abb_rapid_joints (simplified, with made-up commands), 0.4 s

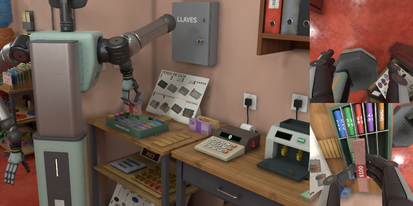R joints 117 39 -131 136 -67 -9 45, 393 -233 952, 13 -13 -98, -70 69 -18, 18, tips 0 -19 144, 23 17 146, 0 17 147, -23 17 146. L joints 33 62 -121 99 -5 -32 -88, 134 370 574, 0 0 -100, 97 -25 0, 126, tips 0 76 145, 23 -74 147, 0 -74 147, -23 -74 147. Torso joints 777. Base. Camera -1645 -670 1518, 95 14 -26, 15 -99 0
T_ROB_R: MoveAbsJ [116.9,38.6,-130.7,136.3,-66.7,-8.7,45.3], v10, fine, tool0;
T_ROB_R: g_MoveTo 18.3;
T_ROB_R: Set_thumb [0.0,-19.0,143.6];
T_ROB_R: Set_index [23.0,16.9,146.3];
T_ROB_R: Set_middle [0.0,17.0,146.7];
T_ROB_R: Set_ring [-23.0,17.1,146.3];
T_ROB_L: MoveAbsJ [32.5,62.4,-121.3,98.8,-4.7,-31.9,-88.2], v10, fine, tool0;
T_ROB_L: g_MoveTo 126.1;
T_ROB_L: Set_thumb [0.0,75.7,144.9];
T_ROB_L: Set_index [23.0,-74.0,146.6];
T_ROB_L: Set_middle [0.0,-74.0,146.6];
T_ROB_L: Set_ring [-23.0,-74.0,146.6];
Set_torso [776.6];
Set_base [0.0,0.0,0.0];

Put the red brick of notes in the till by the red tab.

T_ROB_R: MoveAbsJ [109.1,42.0,-128.4,135.7,-69.1,-15.6,38.3], v100, fine, tool0;
T_ROB_R: g_MoveTo 3.6;
T_ROB_R: Set_thumb [0.0,5.6,131.8];
T_ROB_R: Set_index [23.0,2.0,140.4];
T_ROB_R: Set_middle [0.0,1.1,140.7];
T_ROB_R: Set_ring [-23.0,2.2,140.3];
T_ROB_L: MoveAbsJ [32.5,62.5,-121.3,98.8,-4.6,-31.9,-88.2], v10, fine, tool0;
Set_base [-0.1,-0.1,0.0];
